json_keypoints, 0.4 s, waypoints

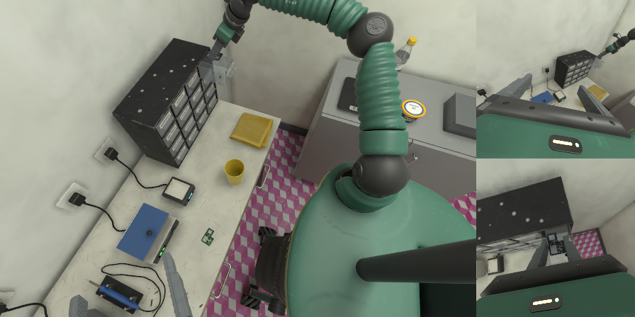R 596 -547 334, 50 -4 -86, -10 -100 -1, 37. L 448 155 523, 66 -62 -43, -72 -69 -10, 110. Base. Camera 294 99 884, 16 -43 -89, -95 -30 -3
{"right": {"points": [536.0, -542.1, 437.2, 599.2, -519.1, 333.9, 593.6, -575.7, 333.5]}, "left": {"points": [369.3, 230.2, 574.3, 401.3, 110.8, 516.4, 494.8, 200.2, 530.0]}, "base": [0.0, 0.0, 0.000]}

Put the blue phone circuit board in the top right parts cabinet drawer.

{"right": {"points": [546.4, -545.0, 382.6, 608.5, -540.9, 279.5, 606.4, -561.1, 279.5]}, "left": {"points": [368.6, 231.1, 574.2, 400.7, 111.6, 516.6, 494.2, 200.9, 530.1]}, "base": [0.0, -0.2, 0.000]}
